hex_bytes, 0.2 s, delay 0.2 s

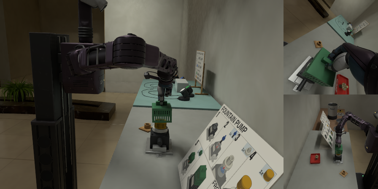R 94 257 965, 0 100 0, 7 0 100, 9, tips 12 27 105, 19 48 106, 5 49 105, -9 35 47, -18 35 43. Base. Camera 473, 1 23 97, 100 -3 0

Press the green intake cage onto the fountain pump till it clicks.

82081A919802808831FFF800800800800800800800800800800800800800800800800800800
